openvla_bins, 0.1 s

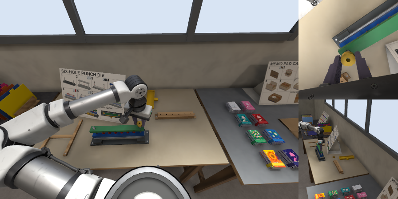R -47 114 545, 0 71 71, -95 -22 22, 29. Base. Camera 612, 0 -71 -71

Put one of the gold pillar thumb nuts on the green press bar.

128 128 128 128 128 128 1 128 128 128
